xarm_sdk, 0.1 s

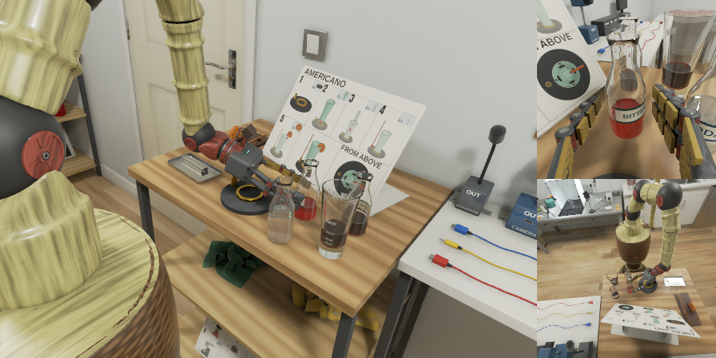R 564 -85 69, 29 -90 -31, -95 -31 1, 73. Base. Camera -89 -467 535, 70 51 -50, 61 -79 6
arm.set_servo_cartesian([563.7, -84.8, 69.3, 178.7, -71.7, -70.8])
arm.set_gripper_position(467)
base.move(0.0, 0.0, 0.0)

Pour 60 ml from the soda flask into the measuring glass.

arm.set_servo_cartesian([549.5, -51.8, 88.8, 178.5, -71.8, -71.1])
arm.set_gripper_position(564)
base.move(0.0, -0.1, 0.0)
